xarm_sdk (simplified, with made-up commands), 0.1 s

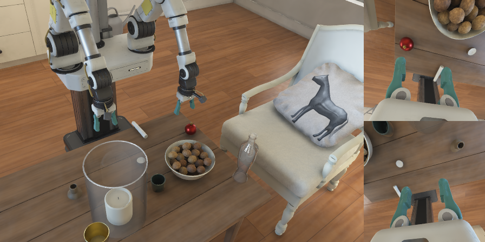R 392 -170 255, 6 0 -100, 0 -100 0, 56. L 408 192 197, -1 0 -100, 0 -100 0, 72. Camera 1238 -518 1039, -59 50 -64, 59 80 8
right.set_servo_cartesian([392.1, -170.2, 255.5, 179.7, -3.2, -0.2])
right.set_gripper_position(661)
left.set_servo_cartesian([408.0, 191.5, 197.4, 179.9, 0.3, -0.1])
left.set_gripper_position(850)

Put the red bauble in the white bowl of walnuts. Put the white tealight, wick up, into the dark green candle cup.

right.set_servo_cartesian([400.6, -136.2, 210.6, 180.2, -5.3, -0.2])
left.set_servo_cartesian([398.9, 223.7, 154.5, 180.0, 0.1, 0.0])
